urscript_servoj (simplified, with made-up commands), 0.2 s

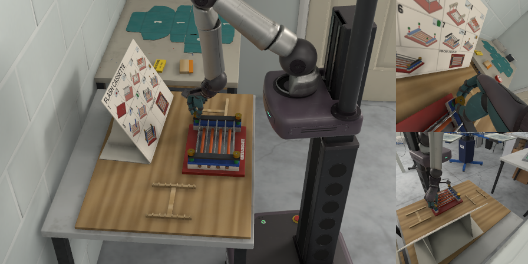R joints 14 55 -11 128 31 -34 18, 364 -215 102, 1 0 -100, 39 -92 0, 15, tips 15 31 123, 24 59 124, 7 63 126, -10 43 56, -22 42 51. Torso joints 799. Base. Camera 482 1424 1345, -6 -77 -63, -100 9 -1
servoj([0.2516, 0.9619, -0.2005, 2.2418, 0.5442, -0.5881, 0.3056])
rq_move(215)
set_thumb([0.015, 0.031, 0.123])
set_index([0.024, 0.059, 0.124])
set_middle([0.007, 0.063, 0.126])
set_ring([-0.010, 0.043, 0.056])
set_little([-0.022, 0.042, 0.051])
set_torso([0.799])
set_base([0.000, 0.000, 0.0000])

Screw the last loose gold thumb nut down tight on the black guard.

servoj([0.1841, 0.9625, -0.2371, 2.2224, 0.7091, -0.5177, 0.2928])
rq_move(254)
set_thumb([0.018, 0.059, 0.111])
set_index([0.021, 0.047, 0.120])
set_middle([0.005, 0.045, 0.117])
set_ring([-0.010, 0.043, 0.055])
set_little([-0.021, 0.041, 0.052])
set_base([0.000, 0.000, 0.0002])
